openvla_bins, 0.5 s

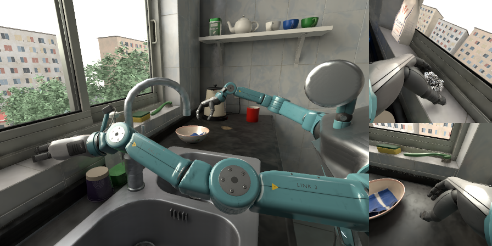R 110 -30 1061, -26 94 -22, -86 -13 49, 45, tips 15 17 124, 21 77 126, 4 77 125. L -360 70 540, -68 12 72, 70 -21 69, 86, tips 15 4 125, 21 -97 126, 4 -97 126. Camera 349, -2 -96 -28

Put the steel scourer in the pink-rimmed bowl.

128 128 128 128 128 128 122 128 128 128 128 128 128 128 128 128 128 128 128 128 128 128 127 128 115 128 128 142 128 128 143 128
